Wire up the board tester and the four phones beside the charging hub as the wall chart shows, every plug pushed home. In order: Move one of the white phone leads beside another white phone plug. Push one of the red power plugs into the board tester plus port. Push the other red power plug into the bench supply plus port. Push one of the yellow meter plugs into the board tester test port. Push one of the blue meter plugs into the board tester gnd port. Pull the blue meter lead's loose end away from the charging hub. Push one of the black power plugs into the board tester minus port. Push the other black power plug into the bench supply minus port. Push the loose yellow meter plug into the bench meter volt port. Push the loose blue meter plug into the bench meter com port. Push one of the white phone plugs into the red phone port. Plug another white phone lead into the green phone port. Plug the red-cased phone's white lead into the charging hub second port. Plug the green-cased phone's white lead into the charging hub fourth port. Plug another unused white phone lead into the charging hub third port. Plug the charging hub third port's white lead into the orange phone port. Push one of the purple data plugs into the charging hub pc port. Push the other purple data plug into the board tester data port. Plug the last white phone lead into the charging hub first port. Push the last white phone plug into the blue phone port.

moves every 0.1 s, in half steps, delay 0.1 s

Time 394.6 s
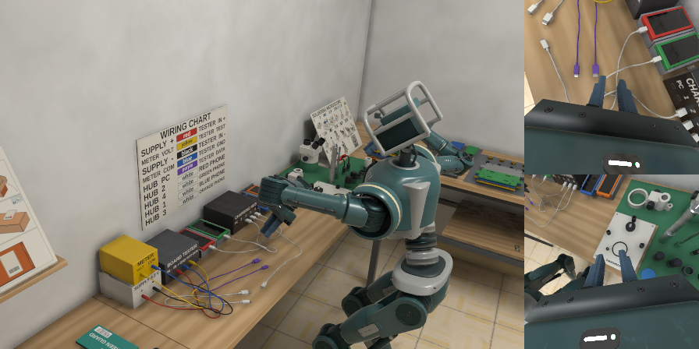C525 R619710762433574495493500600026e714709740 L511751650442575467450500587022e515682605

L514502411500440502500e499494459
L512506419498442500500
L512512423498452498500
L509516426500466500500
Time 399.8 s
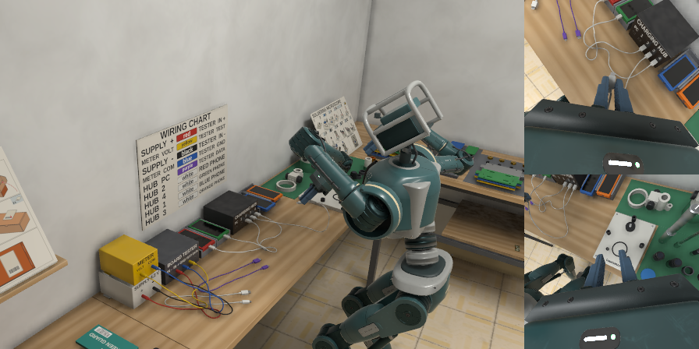C525 R619709762433574495493500600026e714708740 L547731686434574488482501598012e542655642

L511530630502542498500
L498542626502542498500
L486552621502542500500
L477560616502542500500e497574530
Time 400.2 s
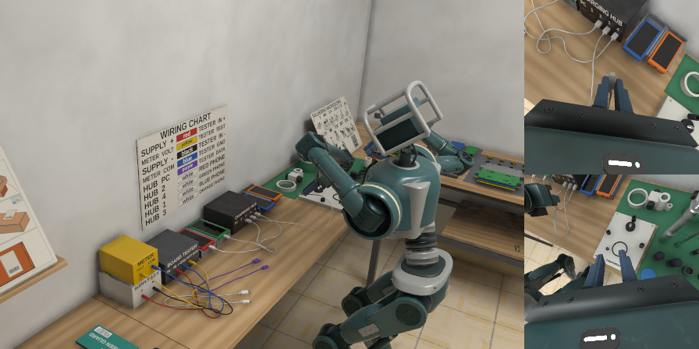C525 R619710762433574495493500600026e714709740 L550738717435575511517501598012e548667657

L466566608502542500500e478598518
L456570596502538500500e479598513
L452564573502532500500e481580503
L454558551502526500500e481562493
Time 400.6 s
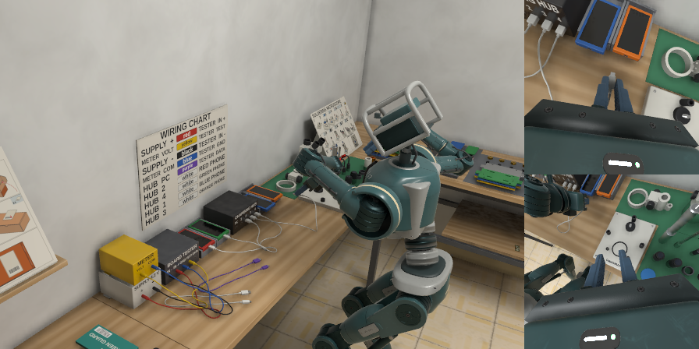C525 R619710762433574495493500600026e714709740 L544751737439575527542501591012e546682660

L456552531502514500500e490550498
L462544520e498538500
L473528513
L482512509
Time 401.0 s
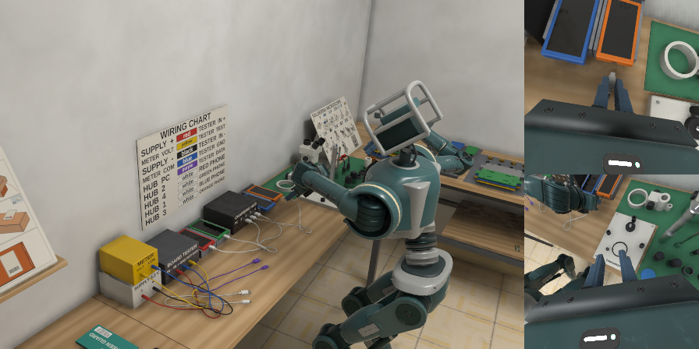C525 R619709762433574495493500600026e714708740 L535761745443575535552500585012e545693660

L487504504
L492502501
L496502501
hold
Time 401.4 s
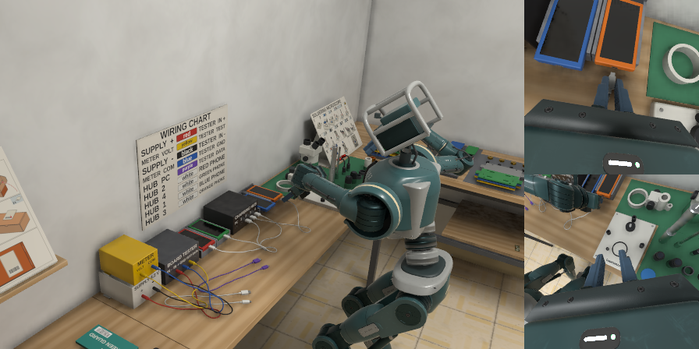C525 R619710762433574495493500600026e714709740 L532763747443574535552500585012e545695661

hold
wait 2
L495498503
L491498506
L490500508
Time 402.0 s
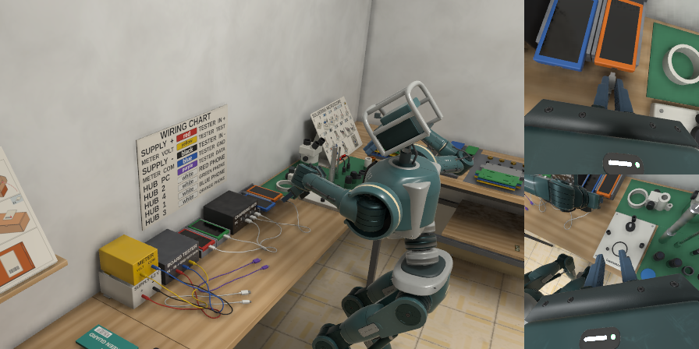C525 R619710762433574495493500600026e714709740 L532763747443574534552500585012e545695661

L490500508500502500500
L490500508
L488500508
L489500506
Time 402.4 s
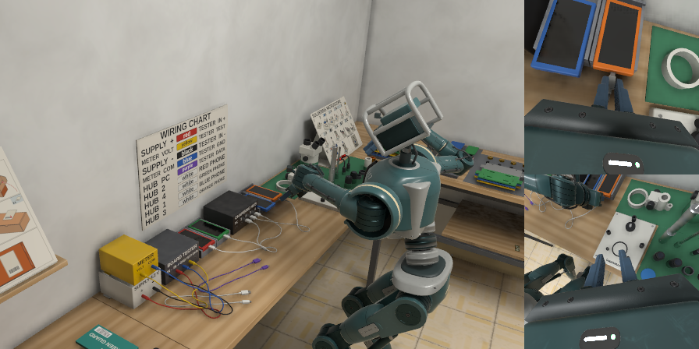C525 R619709762433574495493500600026e714709740 L530763749443574535552500585012e546696661

L491500506
L491500506
L491500506
hold
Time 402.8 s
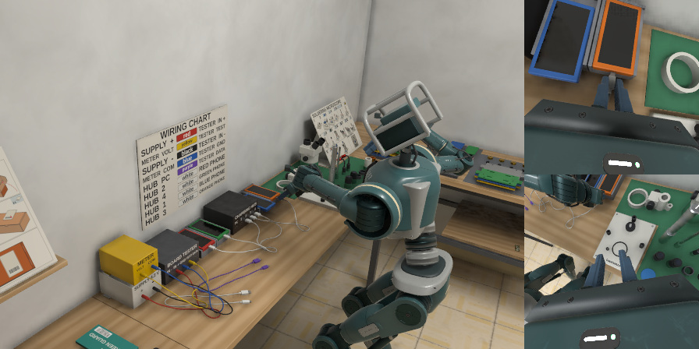C525 R619709762433574495493500600026e714709740 L528763750443575535553500585012e547697662

hold
L489502506502500502500
L486502508
L484502509503500505500
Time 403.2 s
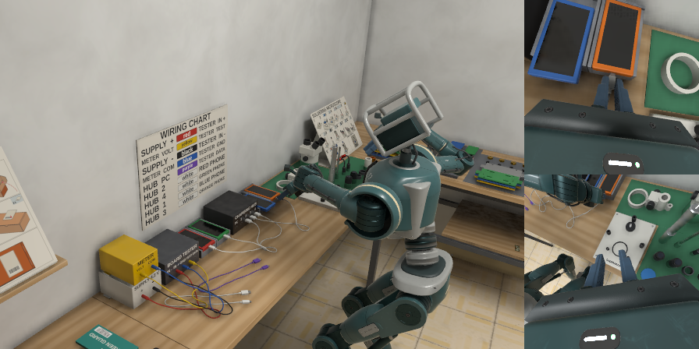C525 R619709762433574495493500600026e714709740 L527763750443575534552501585012e547697662

L480504511
L482504511e499512496
Le498514498
L493502505502500500500
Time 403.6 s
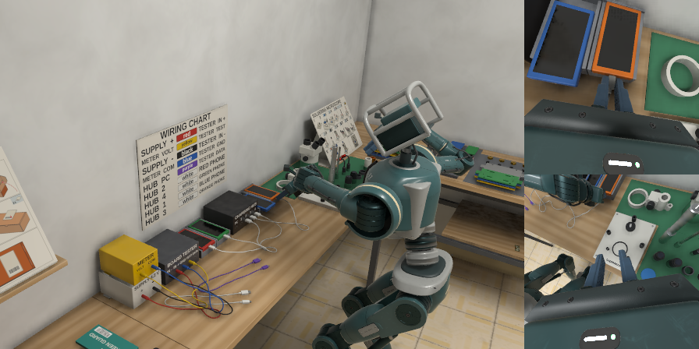C525 R619709762433574495493500600026e714709740 L526763751442574535552501585012e547699662

L498500502500500498500
Le495506495
hold
L498500502
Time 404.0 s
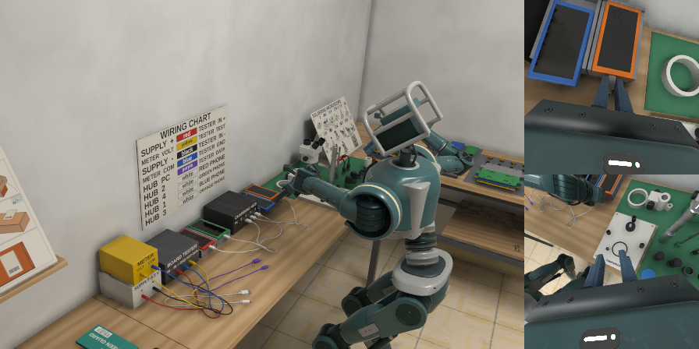C525 R619710762433574495493500600026e714709740 L526763751443574535552500585012e547699661

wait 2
L498500502500500498510
L498500502500500498509
L500500502500500500500
hold
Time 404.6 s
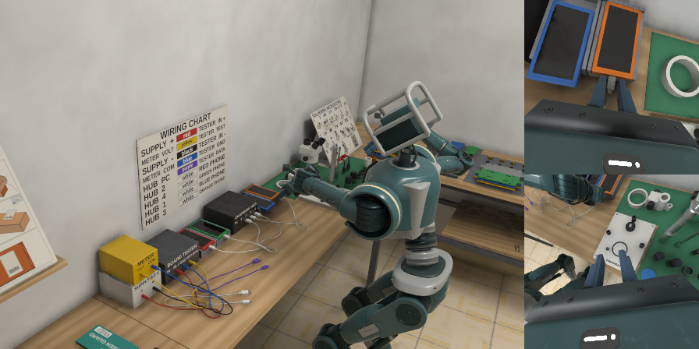C525 R619710762433574495493500600026e714709740 L526763751443575535552500585021e546700661

L502494498
L505482495
L514470490
L526460482
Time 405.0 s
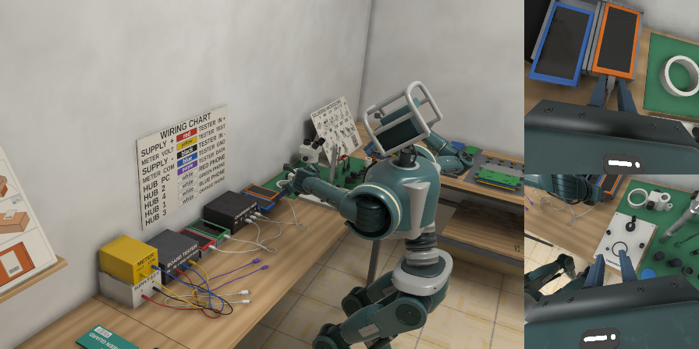C525 R619710762433574495493500600026e714709740 L527761751443574535552500585021e546699661

L530460479
L526468482
L516482491
hold
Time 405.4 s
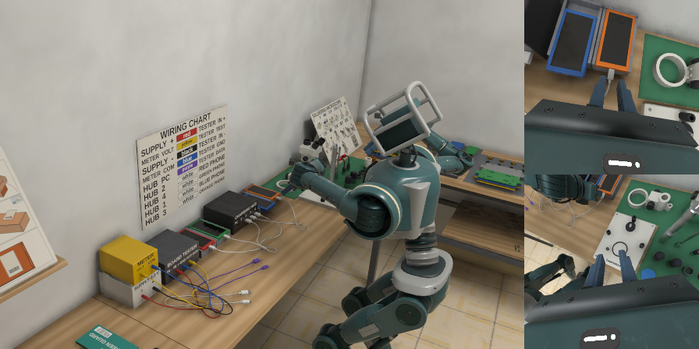C525 R619709762433574495493500600026e714709740 L532753747443574535553500585021e543692659

L502500498
hold
L500500500
L499500496500504500505
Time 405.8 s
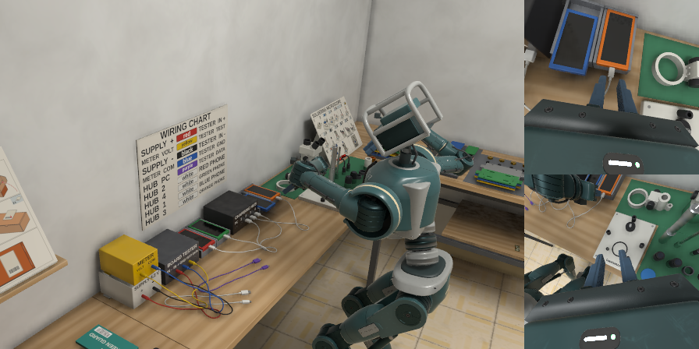C525 R619710762433574495493500600026e714709740 L533752746443574535552500585021e543692659

L495500485500510500500
L484500465500520500500
L476500443500532500500
L469498423500544500500
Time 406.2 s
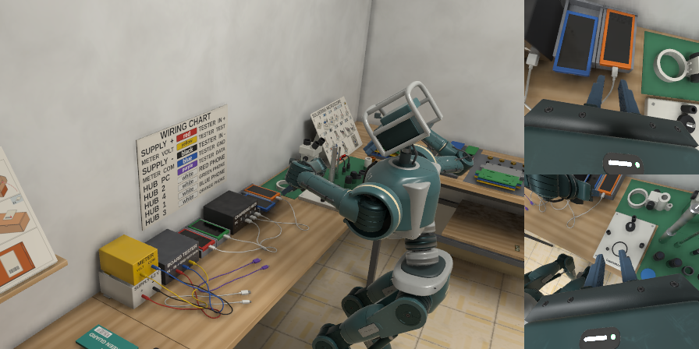C525 R619710762433574495493500600026e714709740 L532752743446574539559500581026e538690654

L464498406498554498500
L462498396498558498500e423470350
L463498390500560498500e442472345
L464498392500560498500e464470351
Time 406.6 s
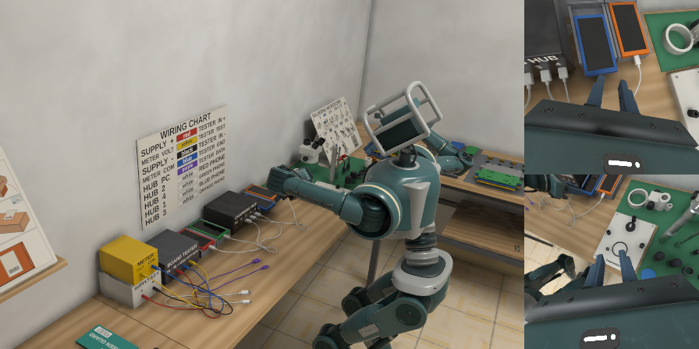C525 R619709762433574495493500600026e714709740 L525752723464574556584500554026e520684627

L466500394498558498500e485462369
L470498405498554500500e505440403
L475496426500542500500e512448435
L478496443500530500500e504490442
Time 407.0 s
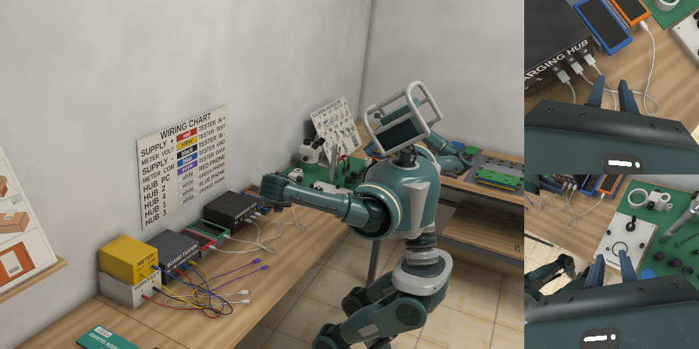C525 R619709762433574495493500600026e714709740 L519751701491575566599500514026e516675599

L481498450500526500500e495540426
L483498448500528498500e494568418
L479500437500536498500e501586413
L475498422500544500500e511586419
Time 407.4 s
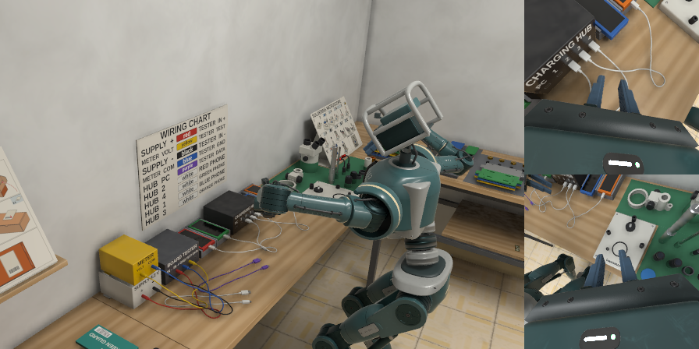C525 R619709762433574495493500600026e714709740 L514750689505574567600500493026e516681584

L470498407500550500500
L468496395500556500500
L465498390500560500500
L466502392500562500500
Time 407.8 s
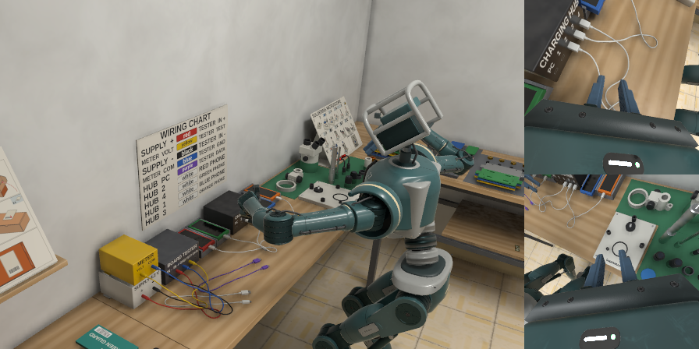C525 R619710762433574495493500600026e714708739 L507750666531575559588500453026e521695566

L467506399500558498500
L470514407500548500500
L470522417500534500500
L472532428e503506492
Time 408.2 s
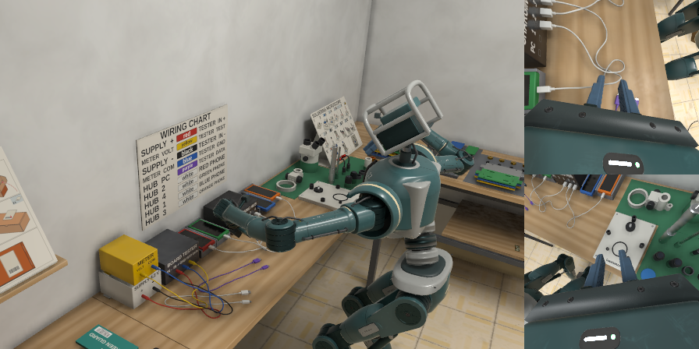C525 R619710762433574495493500600026e714708739 L502751647550574545567500426026e521697565

L476536441e501502492
L485530461498502502500e506504491
L491520480
L495512493
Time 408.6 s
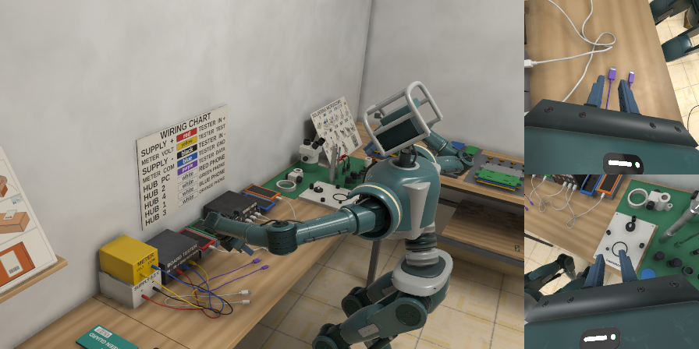C525 R619709762433574495493500600026e714708739 L497758634553574541561500421026e522699563

L498506498
hold
hold
hold
L507506505500498500500
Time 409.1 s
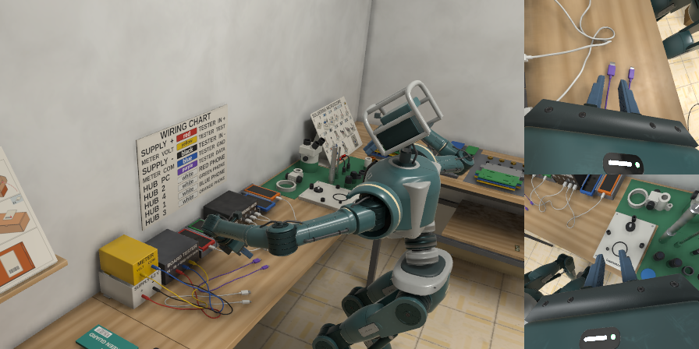C525 R619710762433574495493500600026e714708739 L497759633553574541561500421026e522699564

L516516513
L525526519500498500500
L530534524
L527534519
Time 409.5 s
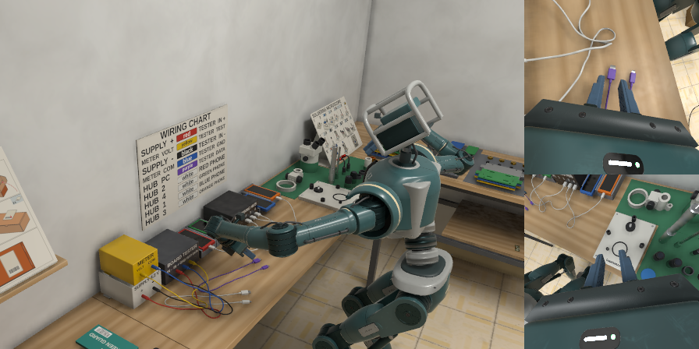C525 R619710762433574495493500600026e714708739 L500762635553574541562500421026e522700563

L518528513
L511524508500498500500
L505520505
L502512500
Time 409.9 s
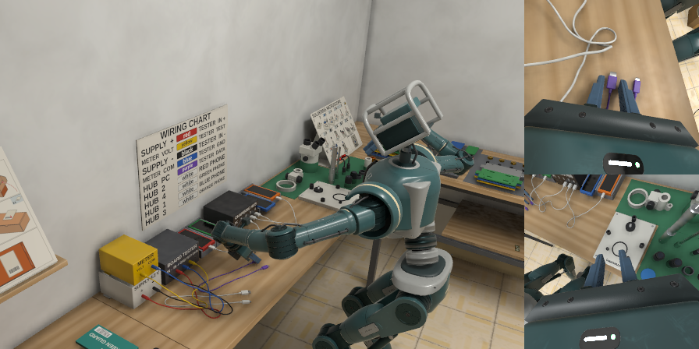C525 R619710762433574495493500600026e714708739 L504769639552574541562500422026e522703564

hold
L500506500500500500474
hold
L502506498
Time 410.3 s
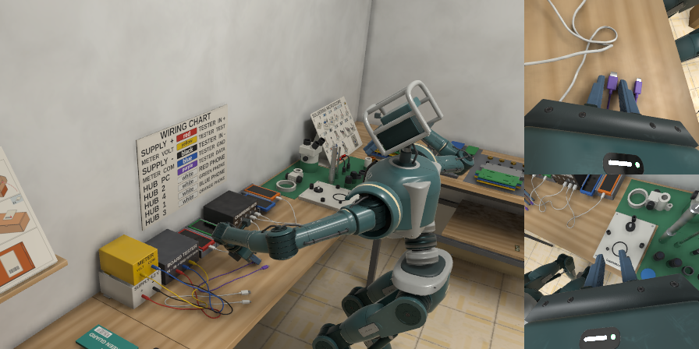C525 R619710762433574495493500600026e714708739 L504770639552574542563501422023e522703564

hold
hold
hold
L499494494
L496480491
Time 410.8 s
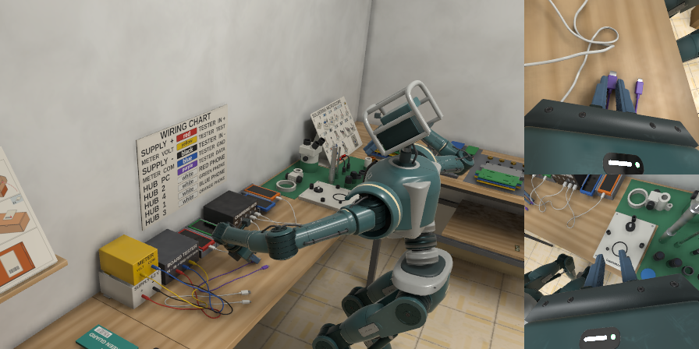C525 R619710762433574495493500600026e714708739 L504770639552574542563501422016e522703564

L493456495
L498440500500496500500
L517442517500476500500
L538454535500456500500e525474452
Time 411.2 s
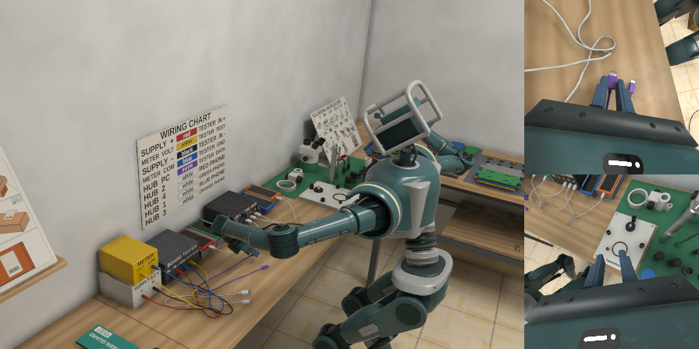C525 R619710762433574495493500600026e714708739 L503760639550575544565500424016e523700562

L556464551500444500500
L562466560500440500500
L560470562500442500500
L551474558500444500500
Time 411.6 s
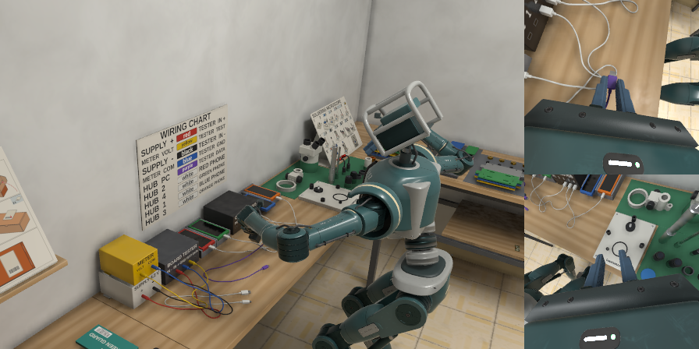C525 R619709762433574495493500600026e714709740 L515752650529575560590500457016e529696552

L543480556500450500500
L535484555500456500500
L531486556500460500500
L522490557500458500500
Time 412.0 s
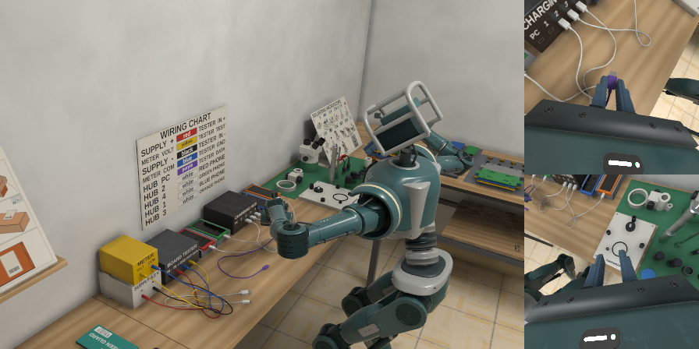C525 R619709762433574495493500600026e714709740 L524748663506575566600500490016e529694552

Re500502500 L512492557500454500500e465512557
Re500502500 L496494554502450500500e466530563
L470498545502444500500
L441502532502440500500
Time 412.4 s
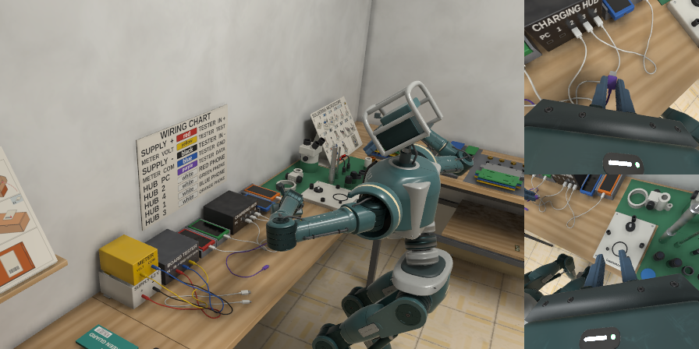C525 R619710762433574495493500600026e714709740 L525747674484575564597500524016e522696564

L418508518502438500500
L405518507500438500500
L406532505500440502500e487518550
L413542509500444502500e487516559
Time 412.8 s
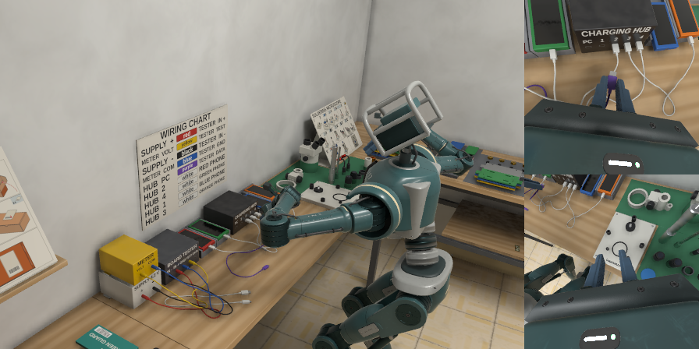C525 R619709762433574495493500600026e714709740 L507749678457575551576500565016e517700575

L431546510500454502500e490514557
L449544511500466500500
L463542512500482500500
L473536513
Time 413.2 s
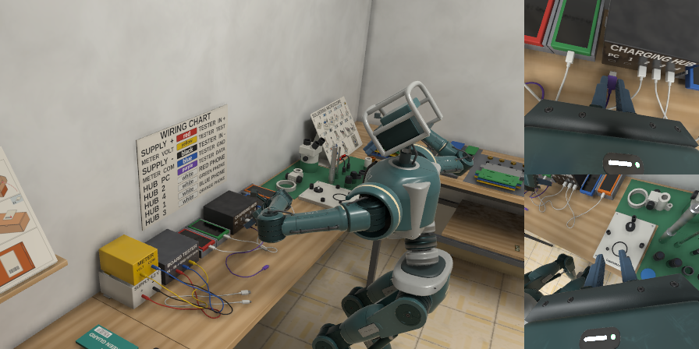C525 R619710762433574495493500600026e714709740 L494759680444574536553500585016e515703587

L480522511
L486510508
L493502505
L497502504
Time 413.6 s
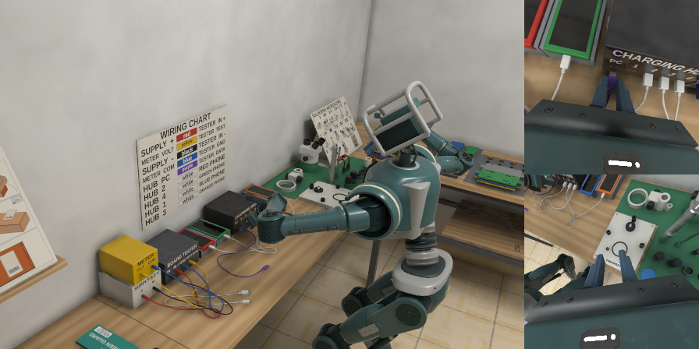C525 R619709762433574495493500600026e714709740 L489763682443574535552500585016e515706590

L498500502
hold
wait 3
L496500501
L491500503
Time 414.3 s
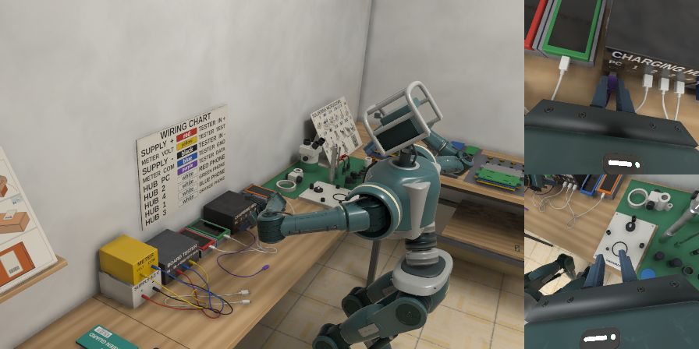C525 R619710762433574495493500600026e714709740 L489763682443574535553500585016e515706590

L489498504
L491498504
L491500504
L491500506
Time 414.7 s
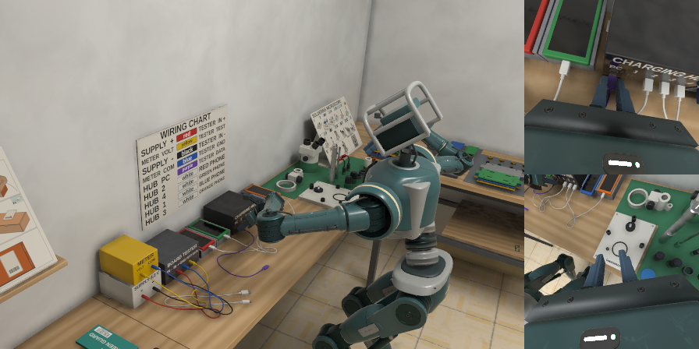C525 R619710762433574495493500600026e714709740 L487763683443575535553500585016e515706591

hold
hold
L491500506502500502500
L486502508
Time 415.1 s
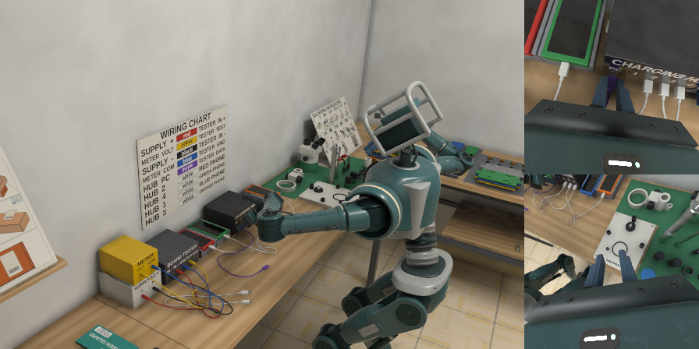C525 R619709762433574495493500600026e714709740 L487763683444575535553500585016e515706591

L482502511503500505500
L480504511
L484502509
L487502506
